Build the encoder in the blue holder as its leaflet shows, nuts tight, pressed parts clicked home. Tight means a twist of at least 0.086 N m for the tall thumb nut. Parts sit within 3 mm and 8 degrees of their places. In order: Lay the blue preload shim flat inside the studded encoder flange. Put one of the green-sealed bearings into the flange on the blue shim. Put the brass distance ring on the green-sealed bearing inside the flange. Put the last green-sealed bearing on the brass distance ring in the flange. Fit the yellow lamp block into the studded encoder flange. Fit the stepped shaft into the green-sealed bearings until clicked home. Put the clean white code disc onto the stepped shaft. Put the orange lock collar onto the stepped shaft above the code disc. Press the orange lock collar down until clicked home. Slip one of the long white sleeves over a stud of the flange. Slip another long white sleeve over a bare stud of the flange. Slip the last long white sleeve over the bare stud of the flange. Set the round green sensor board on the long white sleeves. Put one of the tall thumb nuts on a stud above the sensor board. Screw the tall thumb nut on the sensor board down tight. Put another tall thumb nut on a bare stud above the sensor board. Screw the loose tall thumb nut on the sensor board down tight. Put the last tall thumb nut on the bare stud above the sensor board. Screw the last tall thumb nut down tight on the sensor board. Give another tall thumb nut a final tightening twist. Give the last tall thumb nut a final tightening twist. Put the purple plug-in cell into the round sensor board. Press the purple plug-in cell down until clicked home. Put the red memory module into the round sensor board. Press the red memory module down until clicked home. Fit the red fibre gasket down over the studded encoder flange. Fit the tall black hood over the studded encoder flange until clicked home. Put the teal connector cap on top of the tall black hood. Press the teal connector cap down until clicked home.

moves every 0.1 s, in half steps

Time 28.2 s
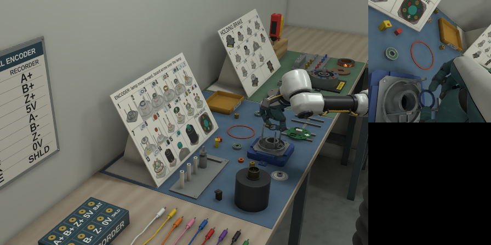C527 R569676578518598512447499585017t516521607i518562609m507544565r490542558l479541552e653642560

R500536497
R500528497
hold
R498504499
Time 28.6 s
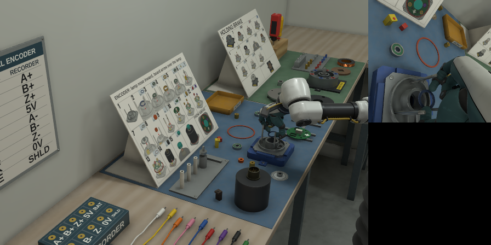C527 R569681578518598512447499585017t516521607i518562609m507544565r490542558l479541552e654645556

hold
hold
hold
R498502496t500502498
R500508497t500501498i501494497m500500501l500500501
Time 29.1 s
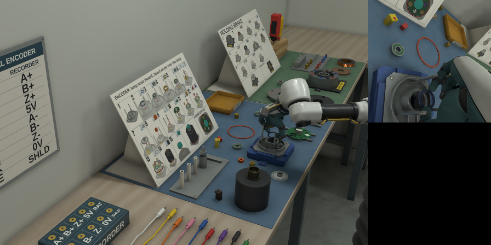C527 R569682578518598512447499585017t516521607i518562609m507544565r490542558l478541552e654645555

R500510497498500499500m500500502r500500501
R500510497t499501499r500499502l500499502
R500510497i501495498m500500502r500499502
R500508497m500500502r500499502l501499502
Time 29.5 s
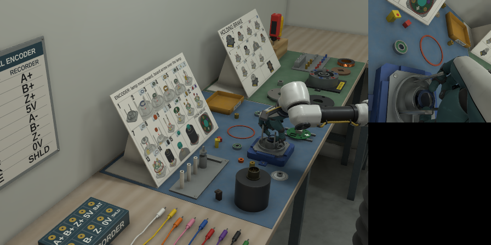C527 R569685578518598511447500585017t516520607i518561609m507544567r490541560l478540554e654646554

R498504499
R498502499t500501499i501496498m500500502r500500501
Rr500500501l500500501
R500500497
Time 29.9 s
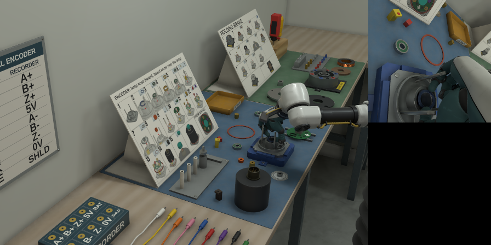C527 R569686578518598511447500585018t516520607i518561609m507544569r490541561l479540555e654646554

hold
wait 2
Rt500501500i500498499
Rt499500500i500499500
Rt500498500i500502500
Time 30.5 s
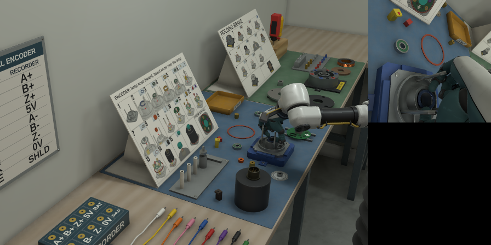C527 R569686578518598511447500585018t516520607i518561609m507544569r490541561l478540556e654646553

Rt499496500i500505500
Rt500495501i499513499m500500501r500500501l500500501
Rt500499500m500500503r500500502l500500502
Rt501504499i499507499m500500504r500499503l501499502
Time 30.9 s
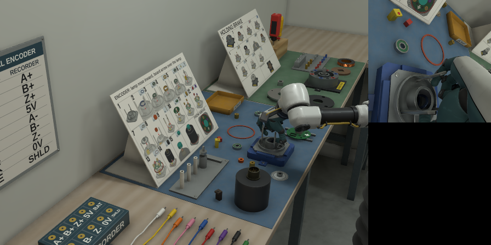C527 R569686578518598511447500585027t516516607i517573608m507544571r490541563l478540557e654646553

Rr500499503l501499503
Ri499500500r500500502l501500503
Rt500501500m500500501
Rr500500501l500500503
Rl500500502
Rl500500502
R500498497
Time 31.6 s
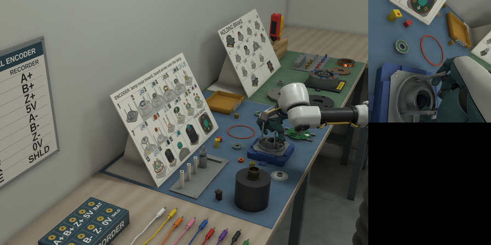C527 R569685578519598511447500585023t516521607i516574608m507544574r490540566l479539560e654646553

R500488497
R500472497
R500452500l500500499
R498436499
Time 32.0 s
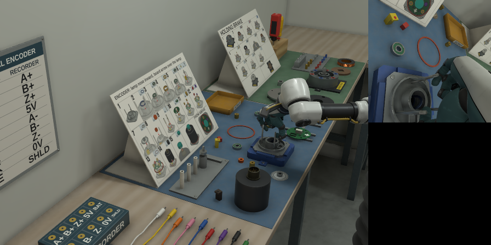C527 R569680578518598511447500585023t516521607i516574608m507544574r490540566l479539561e653644557

R500428497
R500432497
R500446497
R498462496
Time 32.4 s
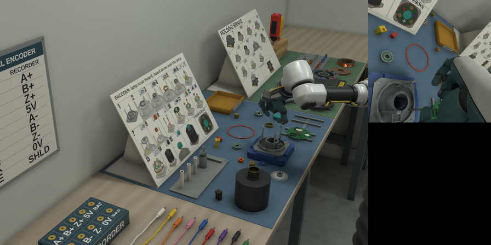C527 R569667578518598511447500585023t516521607i516574608m507544574r490540566l479539560e651636567

R498480496
hold
hold
hold
Rt504502501i500503502m500500501
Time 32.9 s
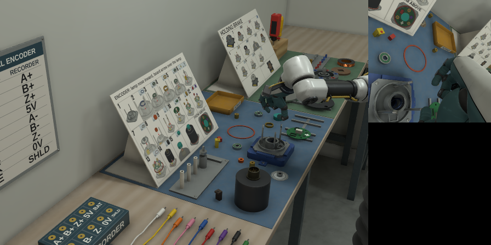C527 R569665578518598511447500585024t517521607i516574608m507544574r490540566l479539560e651634569

Rt525515503i500518507m499499515r500499505l500500501
Rt544534497i502542506m497529546r498509535l500500514
Rt546552483i504559491m497581544r493551554l493522540
R497496497t524560470i508546485m499601513r492596530l481564536
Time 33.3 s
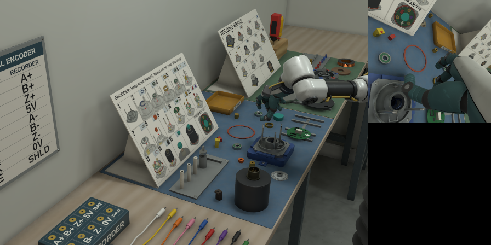C527 R569665578518598511447500585036t567561600i519627610m503596627r486567616l477547591e651634569

Rt499552468i509523486m501576485r494589500l479576513
Rt486533480i506509492r499550482l484559486
R500498497t493511492i503503497m500507495r501514490l496521489
Rt493499506i502494506m500475515r501494504l499506494
